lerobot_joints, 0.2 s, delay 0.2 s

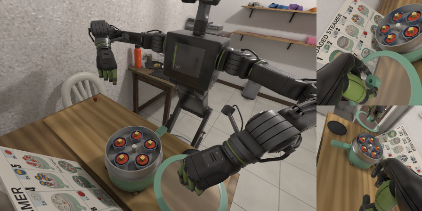R joints 93 66 -76 118 104 -67 -8, 413 -189 1067, 0 0 -100, 50 87 0, 27, tips 16 18 107, 16 76 108, 6 43 74, -10 40 66, -21 39 59. L joints 92 61 -91 89 103 -55 -21, 548 284 1000, 2 0 -100, -71 71 -2, 15, tips 16 -26 124, 15 -68 125, 6 -46 62, -10 -43 56, -22 -42 51. Torso joints 421. Base. Camera 772 302 1378, -67 -45 -59, -60 80 8
{"right_j1.pos": 92.5, "right_j2.pos": 66.4, "right_j3.pos": -76.3, "right_j4.pos": 117.9, "right_j5.pos": 103.6, "right_j6.pos": -66.8, "right_j7.pos": -8.1, "right_grip.pos": 28, "right_thumb_x.pos": 16.0, "right_thumb_y.pos": 17.8, "right_thumb_z.pos": 106.7, "right_index_x.pos": 16.1, "right_index_y.pos": 76.0, "right_index_z.pos": 107.7, "right_middle_x.pos": 6.2, "right_middle_y.pos": 43.3, "right_middle_z.pos": 74.0, "right_ring_x.pos": -9.5, "right_ring_y.pos": 40.1, "right_ring_z.pos": 66.0, "right_little_x.pos": -21.1, "right_little_y.pos": 39.5, "right_little_z.pos": 59.4, "left_j1.pos": 92.3, "left_j2.pos": 61.1, "left_j3.pos": -90.5, "left_j4.pos": 88.9, "left_j5.pos": 103.1, "left_j6.pos": -55.3, "left_j7.pos": -20.9, "left_grip.pos": 16, "left_thumb_x.pos": 15.6, "left_thumb_y.pos": -26.2, "left_thumb_z.pos": 124.2, "left_index_x.pos": 15.4, "left_index_y.pos": -67.6, "left_index_z.pos": 125.3, "left_middle_x.pos": 6.5, "left_middle_y.pos": -45.5, "left_middle_z.pos": 62.3, "left_ring_x.pos": -10.2, "left_ring_y.pos": -43.3, "left_ring_z.pos": 55.8, "left_little_x.pos": -22.1, "left_little_y.pos": -42.4, "left_little_z.pos": 50.8, "t1.pos": 421.5, "forward.pos": 0.0, "left.pos": 0.0, "turn_left.pos": 0.0}

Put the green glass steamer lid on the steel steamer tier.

{"right_j1.pos": 92.6, "right_j2.pos": 66.4, "right_j3.pos": -76.3, "right_j4.pos": 117.9, "right_j5.pos": 103.6, "right_j6.pos": -66.8, "right_j7.pos": -8.1, "right_grip.pos": 29, "right_thumb_x.pos": 16.5, "right_thumb_y.pos": 17.8, "right_thumb_z.pos": 106.9, "right_index_x.pos": 16.0, "right_index_y.pos": 76.2, "right_index_z.pos": 107.0, "right_middle_x.pos": 6.2, "right_middle_y.pos": 43.3, "right_middle_z.pos": 73.3, "right_ring_x.pos": -9.6, "right_ring_y.pos": 40.1, "right_ring_z.pos": 65.4, "right_little_x.pos": -20.9, "right_little_y.pos": 39.5, "right_little_z.pos": 59.5, "left_j1.pos": 96.9, "left_j2.pos": 53.6, "left_j3.pos": -91.4, "left_j4.pos": 94.1, "left_j5.pos": 97.1, "left_j6.pos": -56.1, "left_j7.pos": -5.4, "left_grip.pos": 0, "left_thumb_x.pos": 16.6, "left_thumb_y.pos": -46.2, "left_thumb_z.pos": 118.1, "left_index_x.pos": 17.4, "left_index_y.pos": -48.8, "left_index_z.pos": 119.8, "left_middle_x.pos": 6.5, "left_middle_y.pos": -44.7, "left_middle_z.pos": 62.9, "left_ring_x.pos": -10.4, "left_ring_y.pos": -43.0, "left_ring_z.pos": 55.6, "left_little_x.pos": -21.5, "left_little_y.pos": -41.6, "left_little_z.pos": 51.5, "t1.pos": 421.3, "forward.pos": 0.0, "left.pos": -0.1, "turn_left.pos": 0.0}
